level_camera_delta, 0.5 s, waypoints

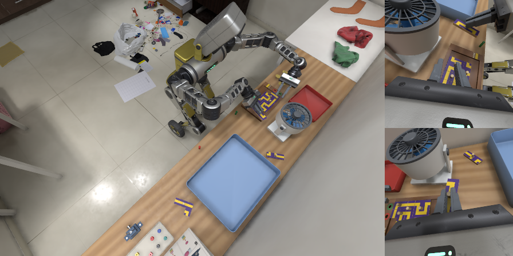R 413 969 551, 63 60 -49, -61 0 -79, 10. L 557 971 671, -46 58 -68, -83 0 56, 29. Base. Camera 1090, 1 91 41, 100 -1 0

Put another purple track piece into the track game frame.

R530557569501475500491 L500500500 B500500500
